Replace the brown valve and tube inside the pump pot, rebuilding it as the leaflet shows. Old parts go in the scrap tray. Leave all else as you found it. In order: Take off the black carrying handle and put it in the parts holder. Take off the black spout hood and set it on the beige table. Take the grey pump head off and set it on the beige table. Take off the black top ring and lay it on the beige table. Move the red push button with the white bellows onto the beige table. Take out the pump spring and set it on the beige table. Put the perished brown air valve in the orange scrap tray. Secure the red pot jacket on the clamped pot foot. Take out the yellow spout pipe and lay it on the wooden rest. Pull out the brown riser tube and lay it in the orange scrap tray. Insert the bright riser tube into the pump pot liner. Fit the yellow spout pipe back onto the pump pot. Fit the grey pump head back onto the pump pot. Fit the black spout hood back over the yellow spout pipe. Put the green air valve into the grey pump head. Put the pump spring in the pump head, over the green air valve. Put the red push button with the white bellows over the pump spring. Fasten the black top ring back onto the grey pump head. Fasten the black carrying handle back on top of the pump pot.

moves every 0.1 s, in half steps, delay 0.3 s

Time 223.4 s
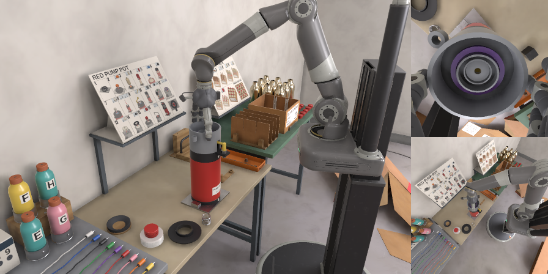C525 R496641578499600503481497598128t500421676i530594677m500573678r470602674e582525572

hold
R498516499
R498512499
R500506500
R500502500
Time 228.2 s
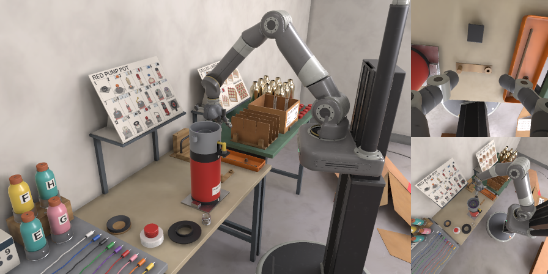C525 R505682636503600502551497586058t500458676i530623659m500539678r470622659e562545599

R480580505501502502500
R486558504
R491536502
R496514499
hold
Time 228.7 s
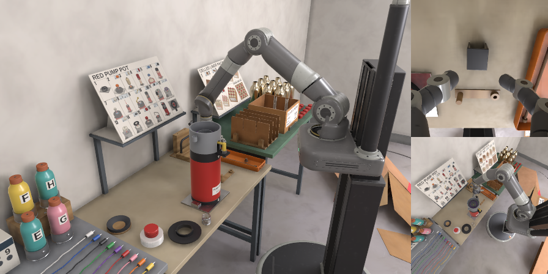C525 R498705638503600502555496584058t500458676i530623659m500539678r470622659e550561605

R500500500
R500500500
R500500500
R500506500
R500514500
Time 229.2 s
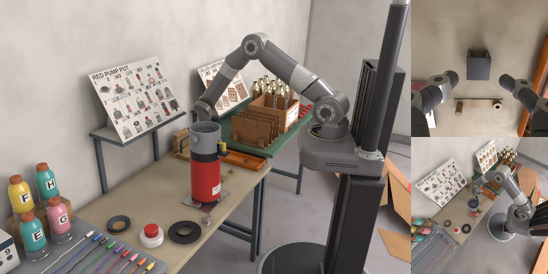C525 R497709639502600503555496584058t500458676i530623659m500539678r470622659e549563605

R500526500
R500534500
R500536500
R499532502
R500524500
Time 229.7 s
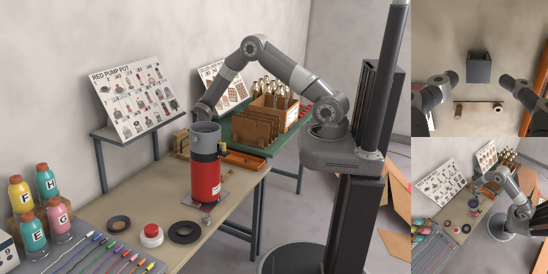C525 R497713639503600503555496584058t500458676i530623659m500539678r470622659e547566606

R500516500
hold
R500502500
hold
Rt500509500m500492500r500502498
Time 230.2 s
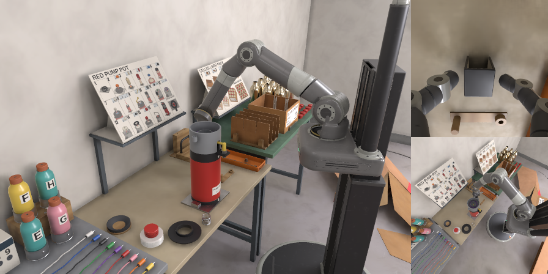C525 R497720639502600503555496584058t500458676i530623659m500539678r470622659e545571607

Rt500512500m500488500
Rt500512500m500488500
Rt500502500m500499500r500503497
Rt500508498i500499500m500489497r500502498
Rt500519493i500497503m500472489r500499501
Rt500529488i500494505m500458480r500496503
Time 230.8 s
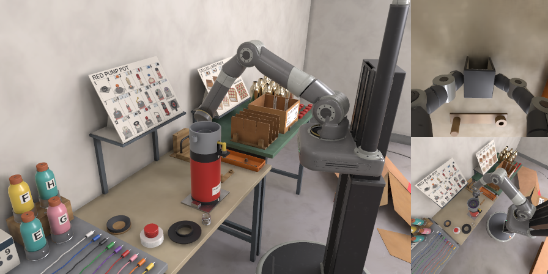C525 R497720639502600503555496584038t500468676i530623659m500529678r470621660e545571607

Rt500530488i500493505m500458480r500493505
Ri500492506r500492506
Ri500492506m500458480r500492505
Ri500492505r500492505
Ri500495503r500492505
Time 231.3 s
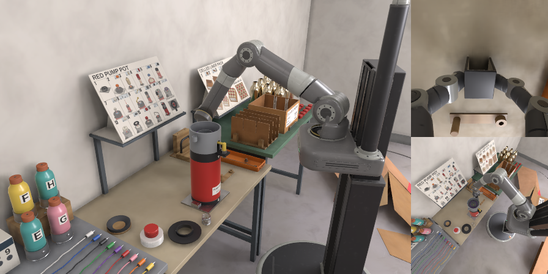C525 R497720639502600503555496584033t500470675i530614666m500527677r470615665e545571607

Rr500492505
R500494500i500496502r500493504
R500482500
R505460497i500495503e518468497
R510436494i500495502r500498501e529450492
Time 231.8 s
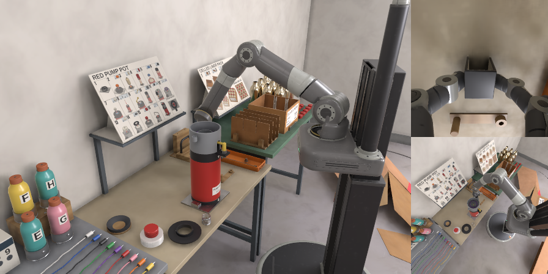C525 R497720639502600503555496584033t500470675i530606671m500527677r470602673e545570607

R515416490e536436481
R521408485500500500500e542428474
R528406481i500496502r500498500e550426470
R537408477e555428467
R543412471r500498501e557430466
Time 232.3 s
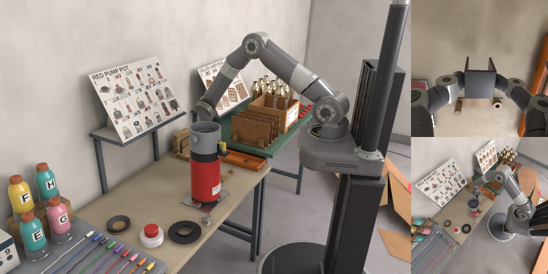C525 R499704637502600503555496584033t500470675i530598675m500527677r470599675e554556603

R549416466
R556422464
R561428461
R562432457
R561434453497500497500
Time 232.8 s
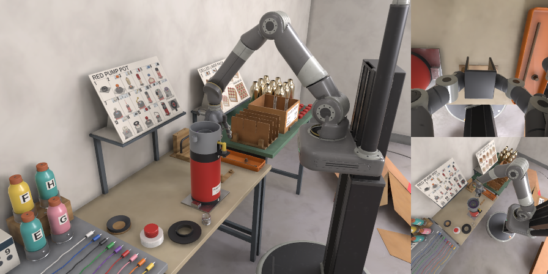C525 R511679629501600504555496584033t500470675i530595677m500527677r470596676e570536592

R559436446
R552436440
R540438430
R526440422
R512442418499502496500
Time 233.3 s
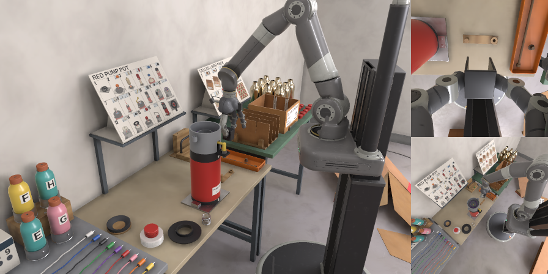C525 R527660616501600503555497584033t500470675i530595677m500527677r470596676e591522577

R499446415
R485452411
R475456410
R467458410496500499500
R465462409
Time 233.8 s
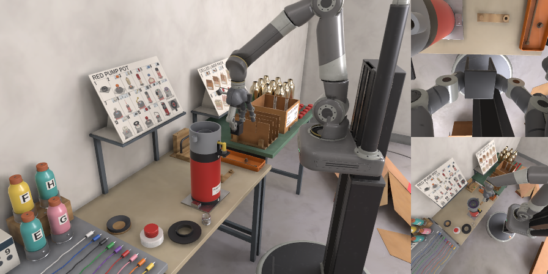C525 R531644594502600503556496583033t500471675i530595677m500527677r470596676e606518563

R464464411
R464468413
R468490435
R474526474
R479544500498500499500
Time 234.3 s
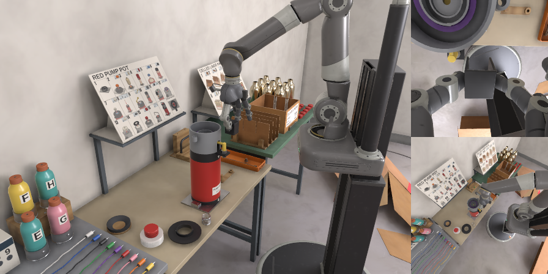C525 R522633569503600502556496583033t500471675i530595677m500527677r470596676e606518560

R485538508
R492522506
hold
R502502501
hold
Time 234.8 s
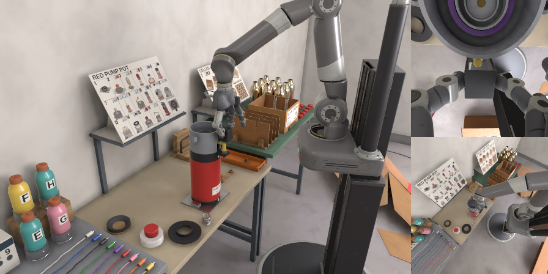C525 R516640564504600502556496583033t500471675i530595677m500527677r470596676e597519563

hold
R498510501
R495522503
R495534505
R495540503
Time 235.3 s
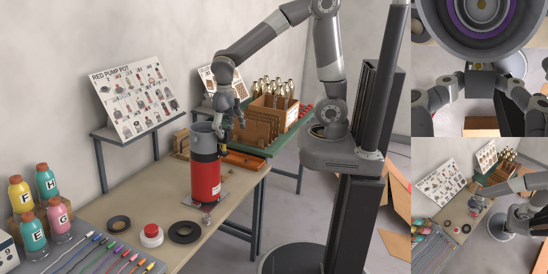C525 R516641564503600502556497583033t500471675i530595677m500527677r470596676e597519563

R498540501
R499534502
R500526500
R500520500
R500516500
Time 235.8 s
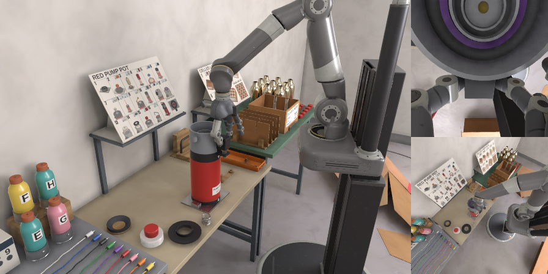C525 R515651565504600502556496583033t500471675i530595677m500527677r470596676e590521565

R498516501
R498518501
R497514503
R497512503
R498508501
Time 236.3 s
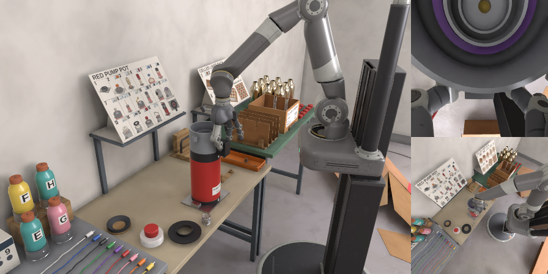C525 R515654565503600502556497583033t500471674i530595677m500527677r470596676e588522565

R499506502
R499504502
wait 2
R498502501
R498500501t500522492m500467486
Rt500508498m500488497
Rt500499500m500501500
Rt500498500m500501500
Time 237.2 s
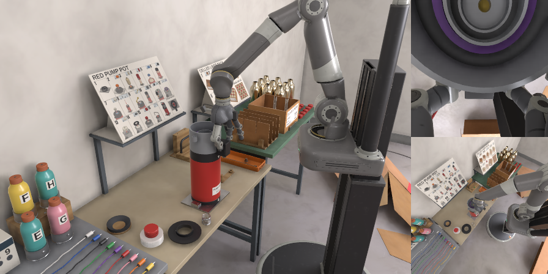C525 R515654565504600502556496583036t500470675i530595677m500528677r470596676e589522565

Rt500497500m500502500
Rt500496500m500503500
R500500500t500493500i500515492m500507500r500514492
Ri500520488m500506501r500517490
Rt500496501i500520487r500516490
Ri500516489r500516489
R500498500i500511492r500513490
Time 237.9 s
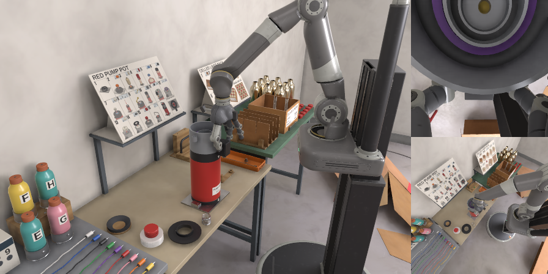C525 R515654565503600502556497583049t500463675i530606670m500535678r470606671e589522565

R502488499i500507495
R505472497r500503497
R510452494i500501499r500505496
R512438495500498500500t500504500m500496500r500504496
R512430503501492498500t500512500i500502498m500488500
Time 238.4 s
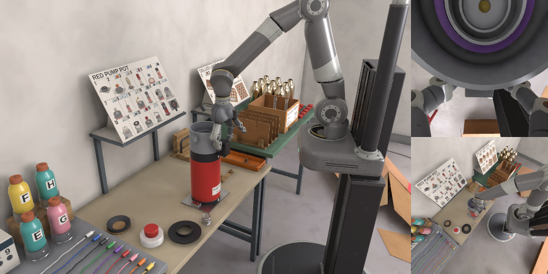C525 R515651565503600502556497583052t500461676i530623659m500536678r470620661e591521564

R512434518501482498500t500512500m500488500
R512464545500464500500t500512500m500489500r500501499
R511496572502448501500t500508498i500501499m500489497r500498502
R512514582502440499500t500503500i500503498m500497500r500501500
R512518584502438499500t500507498i500502498m500490497r500499501
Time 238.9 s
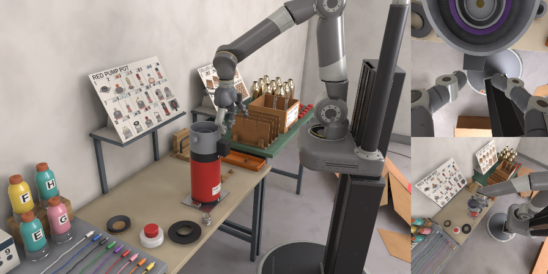C525 R519635569502600503542497591029t500472676i530622659m500524678r470624657e603518561

R512520582502438501500t500515495i500498502m500478491r500495505
R512520582501438502500t500503499i500501499m500497499r500500499
R512518582503438503500t500496502i500502498m500510504r500504497
R510518582504438501500
R509520581504438501500t500495502
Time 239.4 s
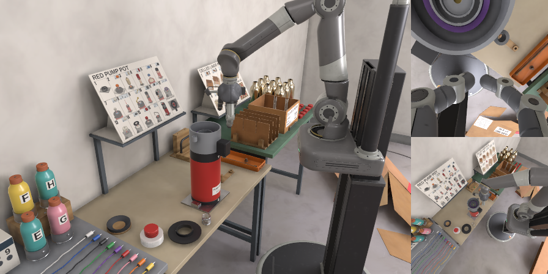C525 R522640592499600505484495599000t500484673i530622659m500506672r470620661e603518565

R505522580504440501500
R502522582504440501500
R498522581504438501500m500501500e478510542
R495524579504438501500
R491526578504438501500
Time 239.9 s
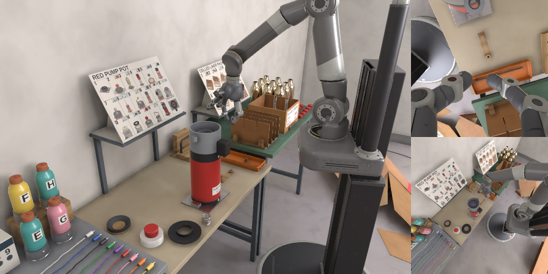C525 R524645614495600505432493573020t500477676i530625657m500520678r470624657e598520571

R487526575504438501500
R485526575504440501500
R481528576504440501500
R477530575504438501500
R473530574504438501500
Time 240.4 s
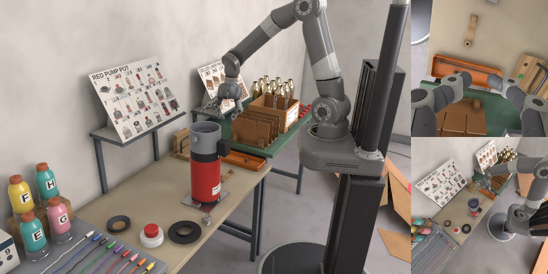C525 R522652636492600504403491521021t500477676i530625657m500521678r470625657e591525586

R471530573504440501500
R469534572504440501500
R465538573506438502500
R459544574506438502500
R455552573506442502500
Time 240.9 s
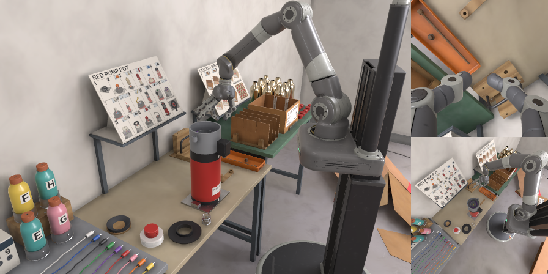C525 R515661656491600501408492463021t500477676i530625657m500521678r470625657e585536606

R452562568504446501500
R448568560504452501500
R448574552504460501500
R447578541503468503500
R445584533503476503500
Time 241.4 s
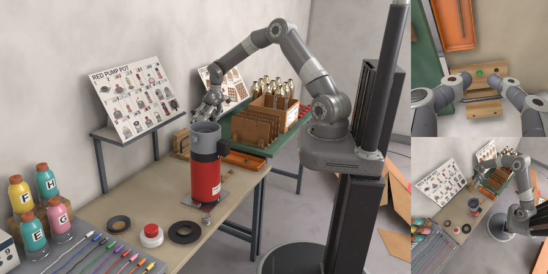C525 R502677676491600499441493420021t500477676i530625657m500521678r470625657e576557626

R445586526504484501500
R448584517
R454576510503498503500
R465556505
R479536502
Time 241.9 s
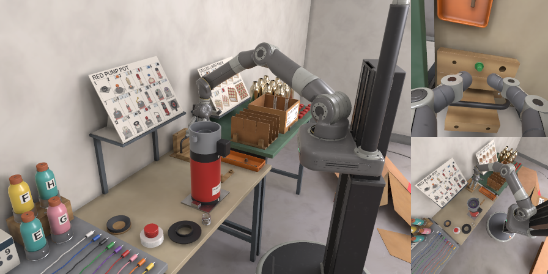C525 R488700685491600497458494409021t500477676i530625657m500521678r470625657e563584634

R488524499
R496520499
R498512499
R500504500
hold
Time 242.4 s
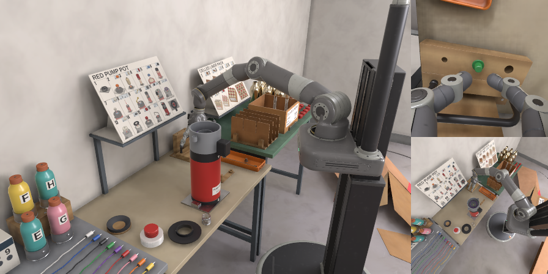C525 R483710686490599499459494409021t500477676i530625657m500521678r470625657e559595634

hold
R500506500
R501514498
R501520498
R500522500
R500520500
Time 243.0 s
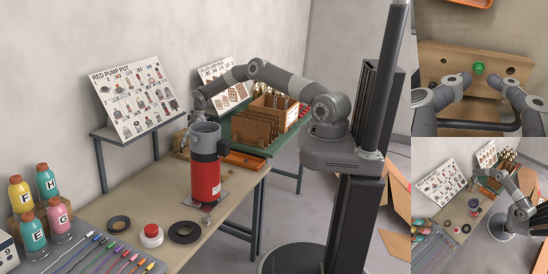C525 R483713686490599499459494409021t500477676i530625657m500521678r470625657e559596634

R500516500
R500508500
hold
Rt500504500m500496500
Rt500505500m500495500
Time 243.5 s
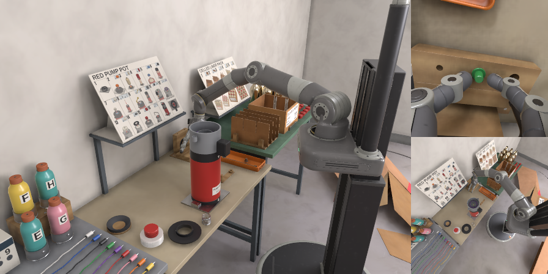C525 R483717686490599499459494409021t500477676i530625657m500521678r470625657e558599635

Rm500495500
Rt500505500m500495500
Rt500502500i500498501m500497499r500499501
Ri500495504m500497499r500496504
Rt500502499i500495504m500496498r500494505
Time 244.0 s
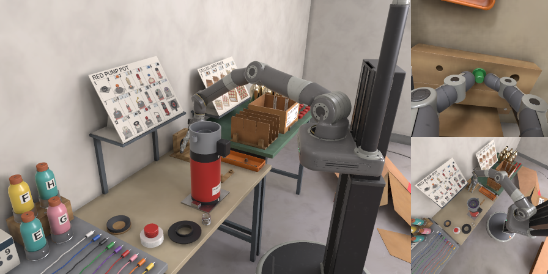C525 R483717686490599499459495409011t500482676i530625657m500516678r470625657e558599635

Rm500496499
Ri500497503
Ri500497503r500497502
Ri500496503
R501498498
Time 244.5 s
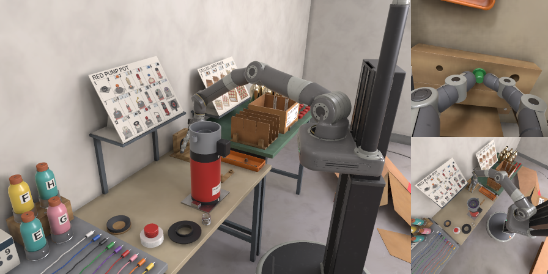C525 R483717686490599499459495409010t500482676i530619661m500515678r470618662e558599635

R501490498
R500480500
R504476501
R509474498
R519462497
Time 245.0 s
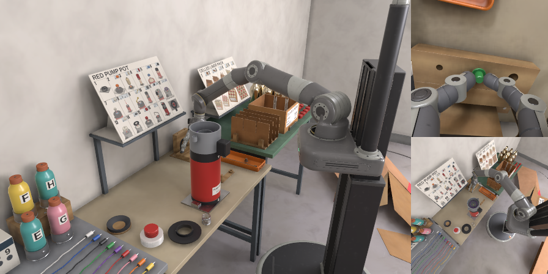C525 R483715686489599499459495409010t500482676i530615664m500515678r470616664e558597634

R531444494
R541426493
R550416491e549414497
R553412488e552416494
R551410487
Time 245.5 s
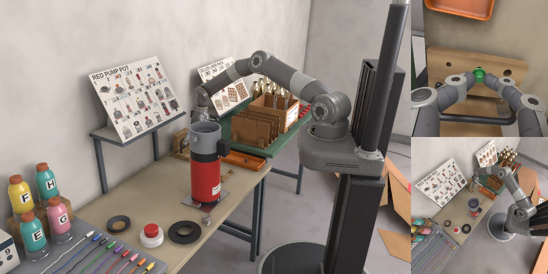C525 R489702685489599499459495409010t500482676i530615664m500515678r470616664e565582634

R547408482
R543410472
R537412463
R531412455
R522414444
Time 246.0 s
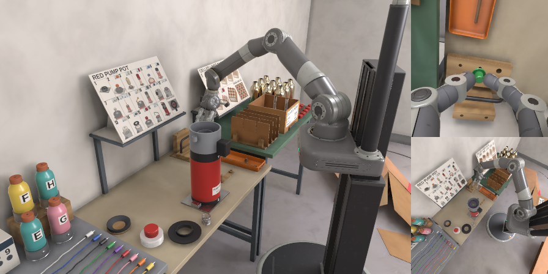C525 R503677680489599500459495409010t500482676i530615664m500515678r470616664e579559629

R515420438
R505426429
R499430421
R494436417
R489440414
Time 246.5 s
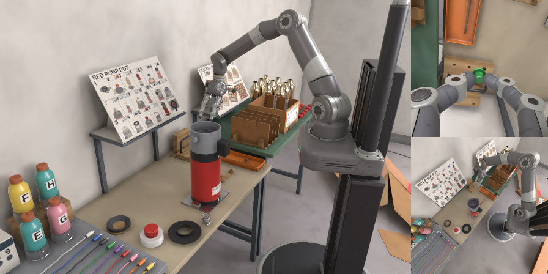C525 R508655664489599500458495409010t500482676i530615664m500515678r470616664e588540614

R487444411
R486448409
R486454407
R485458406
R487464405
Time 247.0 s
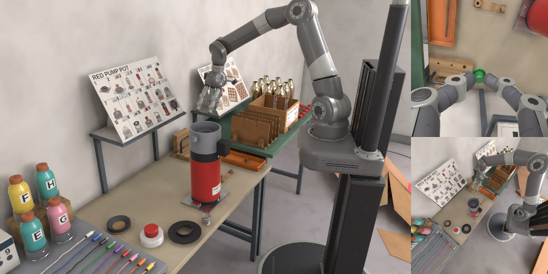C525 R506639640489599499458495409010t500482676i530615664m500515678r470616664e592529597

R486470401
R486476401
R487482399
R487486399
R487490399
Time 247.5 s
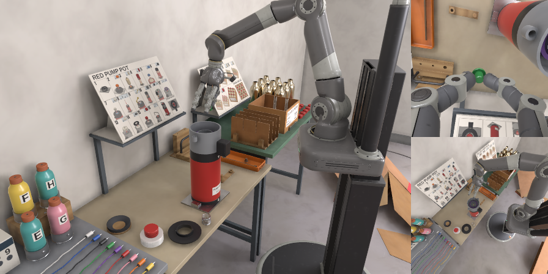C525 R501629613489599499458495409010t500482676i530615664m500515678r470616664e595523583

R485492398
R486496401
R490518423
R492540446
R495548474
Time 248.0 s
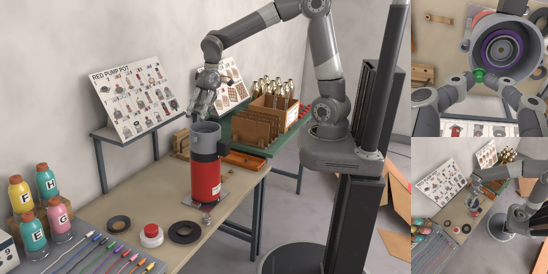C525 R497627585490599499458495409010t500482676i530615664m500515678r470616664e595521574

R498542493e484508519
R500532500
R501526502
R500514500
hold
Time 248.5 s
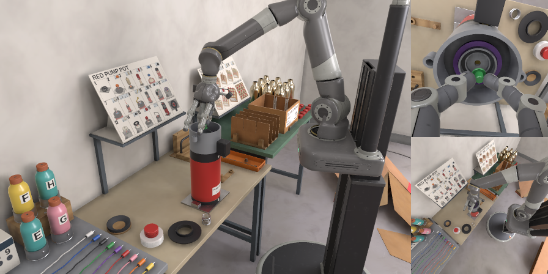C525 R496637578490599499458495409010t500482676i530615664m500515678r470616664e590523577

hold
hold
hold
R500508500499500498500
R501514502499500496500
R499516502
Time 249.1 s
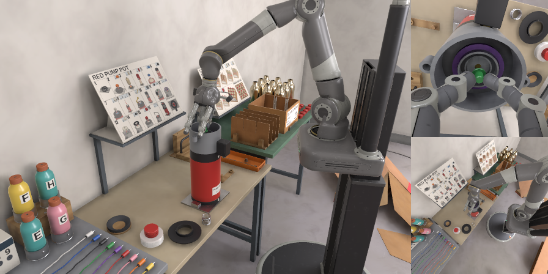C525 R496639578490599499459495409010t500482676i530615664m500515678r470616664e590523577

R500514500499500498500
R500512500
R500510500m500498499
Rt500501500m500499500
Rt500499500m500501500
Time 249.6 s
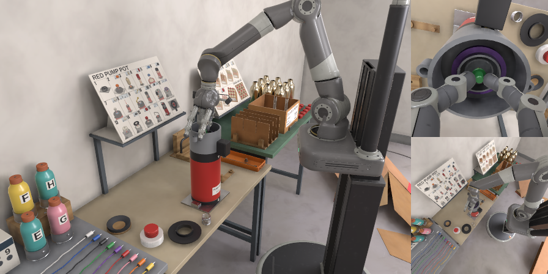C525 R496643578492600498458495409010t500482676i530615664m500515678r470616664e587525580

Rt500497500m500502500
Rt500496500m500503500
Rt500497500
hold
Rt500498500
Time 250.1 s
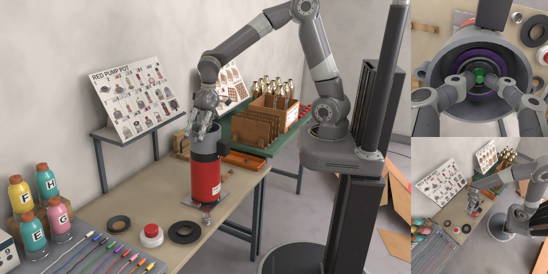C525 R496644578492600498458495409013t500481676i530615664m500517678r470616664e586525580

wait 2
R499488502
R499472502t500494501i500501499m500504500r500501499
R501450498500502500500t500487500i500505496m500513499r500505497
R501434490501510498500t500485500i500507495m500516499r500506495
R502438471501528498500i500506495m500512500r500506496
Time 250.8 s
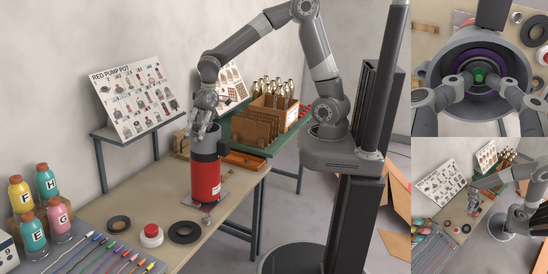C525 R496642578492600498458495409017t500478676i530615664m500519679r470616664e588524579

R501456452499548498500i500504497r500504497
R502482442497558497500
R500502442498560499500i500502499r500501499
R502512442498558499500
R502514440496558499500
